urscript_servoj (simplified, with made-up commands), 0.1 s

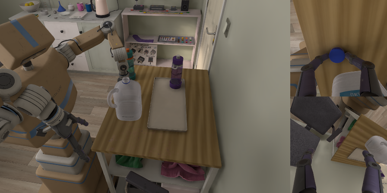R joints 156 46 -111 117 -75 35 53, 374 -254 298, 32 19 -93, -39 92 6, 126, tips 0 -75 146, 0 74 147. L joints 116 45 -125 117 -66 6 -22, 358 316 16, 1 0 -100, 100 0 1, 42, tips 0 25 146, 0 -33 146. Torso joints 394. Base. Camera 659 -613 847, -14 74 -66, 99 16 -3
right: servoj([2.7267, 0.7944, -1.9381, 2.0465, -1.3030, 0.6189, 0.9276])
right: rq_move(0)
right: set_thumb([0.000, -0.075, 0.146])
right: set_index([0.000, 0.074, 0.147])
left: servoj([2.0217, 0.7844, -2.1754, 2.0339, -1.1596, 0.1016, -0.3864])
left: rq_move(171)
left: set_thumb([0.000, 0.025, 0.146])
left: set_index([0.000, -0.033, 0.146])
set_torso([0.394])
set_base([0.000, 0.000, 0.0000])

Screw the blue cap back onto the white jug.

right: set_thumb([0.000, -0.075, 0.147])
right: set_index([0.000, 0.075, 0.147])
left: servoj([2.0182, 0.7843, -2.1769, 2.0340, -1.1581, 0.1008, -0.3863])
left: rq_move(209)
left: set_thumb([0.000, 0.008, 0.140])
left: set_index([0.000, -0.005, 0.138])
set_base([0.000, 0.000, 0.0003])
